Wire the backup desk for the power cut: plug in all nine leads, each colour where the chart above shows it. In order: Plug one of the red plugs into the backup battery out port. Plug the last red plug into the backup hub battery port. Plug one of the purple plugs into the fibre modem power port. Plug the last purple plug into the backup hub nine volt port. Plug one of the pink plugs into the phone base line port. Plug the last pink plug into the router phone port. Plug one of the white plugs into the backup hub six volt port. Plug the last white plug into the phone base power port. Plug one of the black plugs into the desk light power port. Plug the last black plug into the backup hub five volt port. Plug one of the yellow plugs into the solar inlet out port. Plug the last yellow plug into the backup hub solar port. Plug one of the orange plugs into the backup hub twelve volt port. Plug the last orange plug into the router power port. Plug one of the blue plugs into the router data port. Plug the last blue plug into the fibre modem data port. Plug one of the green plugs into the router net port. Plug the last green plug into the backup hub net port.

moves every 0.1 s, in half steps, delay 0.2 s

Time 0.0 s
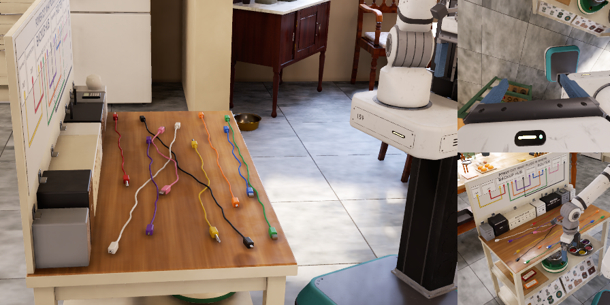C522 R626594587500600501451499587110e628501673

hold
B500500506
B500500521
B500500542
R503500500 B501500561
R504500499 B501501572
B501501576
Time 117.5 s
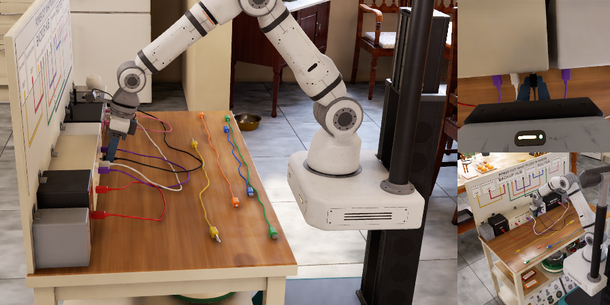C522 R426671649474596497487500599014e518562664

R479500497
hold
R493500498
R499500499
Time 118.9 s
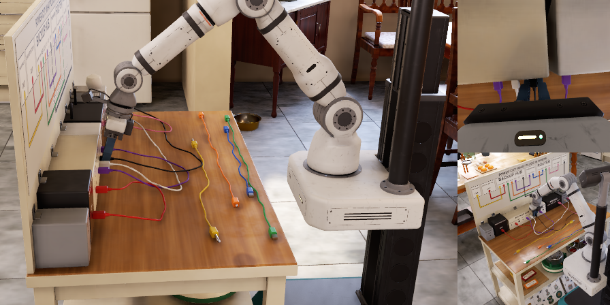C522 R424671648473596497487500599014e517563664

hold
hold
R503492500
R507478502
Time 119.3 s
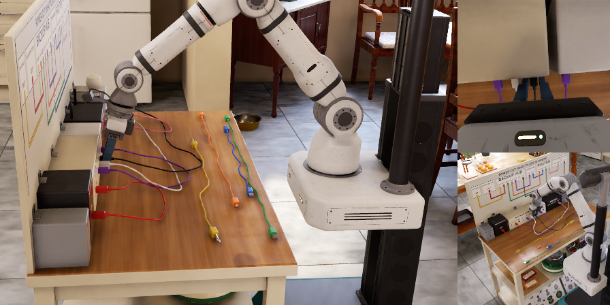C522 R425670648473596497487500599022e517563664

R510470499500498500500
R512474495500494500500
R517478482500484500500
R529476469500474500500
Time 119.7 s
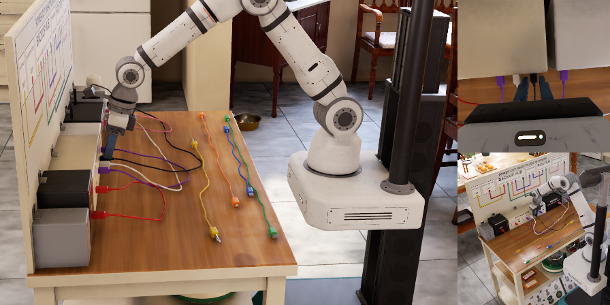C522 R426667648474596497487500599022e519561664

R541476455500468500500
R551482446500464500500
R554490441499462499500
R557496438499460499500
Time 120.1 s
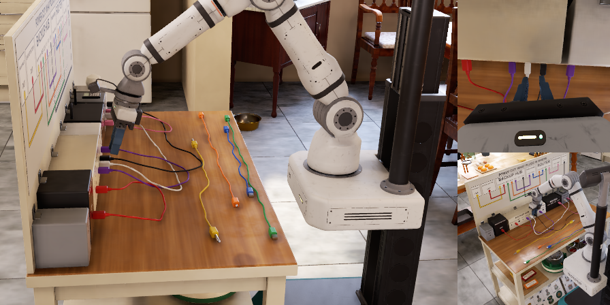C522 R432662642474596492470500596022e525558663

R556500439500460500500
R556500439500460500500
R558500439500462500500
R558500439500462500500
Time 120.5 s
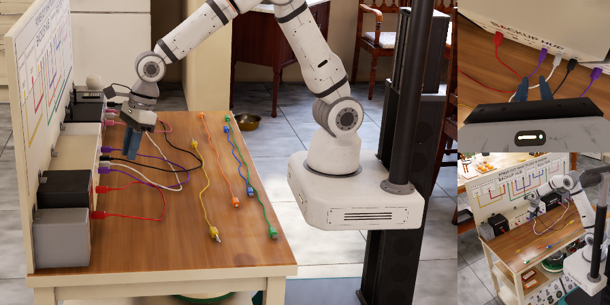C522 R443661630478596485444500583022e532554661

R557498438500460500500
R556500439500460497500
R557500441500460497500
R557500441500462500500
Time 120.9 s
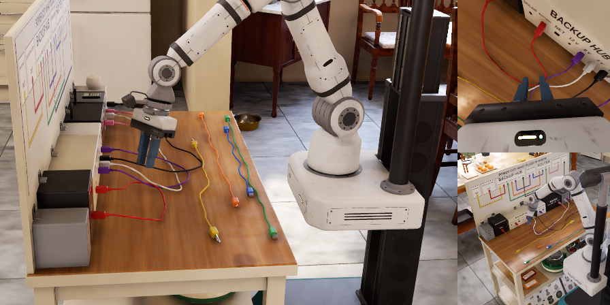C522 R456661617482596480423499564022e537552658

R557498438500462500500
R557500438499460499500
R557500441499460499500
R557500441500462500500
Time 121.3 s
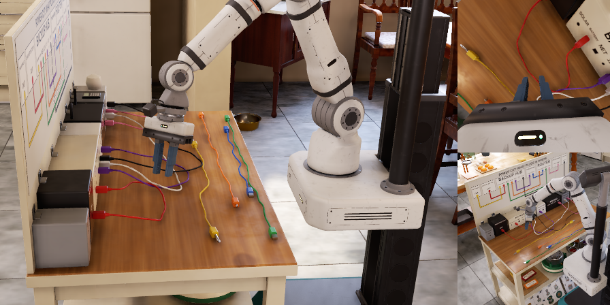C522 R467661604489597476408500540022e541551654

R557500438500462500500
R557500438500460500500
R557502441500460500500
R555508442499462499500
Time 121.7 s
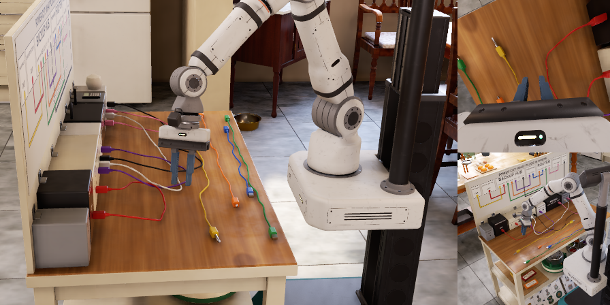C522 R480661591497597474401500512022e544551650

R553522445499464499500
R548536449500468500500
R539538457500474500500
R527530470500482500500
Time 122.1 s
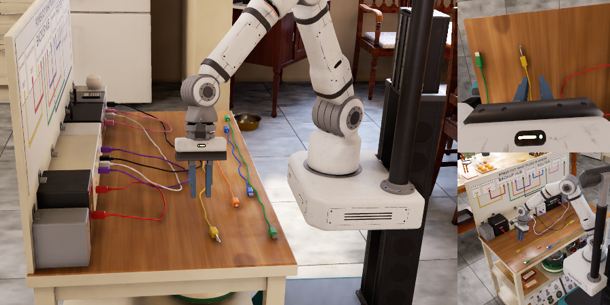C522 R491663578504597474401500484022e545552644

R514518485499490499500
R506508495
hold
hold
